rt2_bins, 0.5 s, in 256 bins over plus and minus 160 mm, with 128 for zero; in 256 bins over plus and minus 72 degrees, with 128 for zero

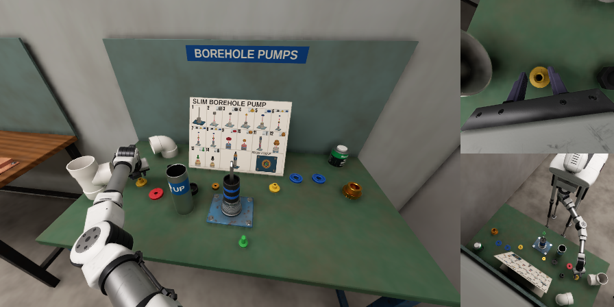R 847 511 54, 40 31 -86, 60 -80 0, 42. Base. Head 5 36. Camera 257 8 648, 81 7 -59, 9 -100 0

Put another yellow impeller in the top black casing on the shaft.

0 128 128 116 128 128 128 157 128 128 128 128 128
